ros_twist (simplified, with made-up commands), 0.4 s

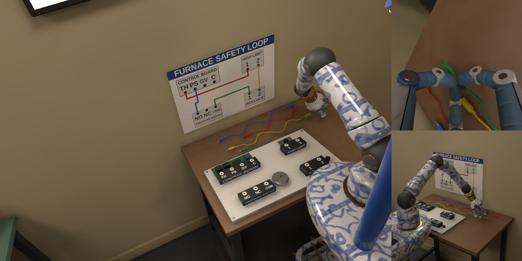R 563 -251 48, 8 -59 -81, -10 80 -59, 1, tips 0 -8 130, 9 4 132, -9 3 132. Base. Camera -289 593 947, 76 -16 -63, -35 -92 -19

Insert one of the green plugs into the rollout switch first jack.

twist: {linear: {x: -0.121, y: 0.144, z: 0.143}, angular: {x: 0.69, y: 0.16, z: 0.06}}
gripper: {position: 0.000}
thumb: {thumb_x: 0.000, thumb_y: 0.012, thumb_z: -0.007}
index: {index_x: -0.013, index_y: -0.007, index_z: -0.014}
middle: {middle_x: 0.013, middle_y: -0.007, middle_z: -0.014}
cmd_vel: {linear: {x: 0.000, y: 0.000}, angular: {z: 0.000}}
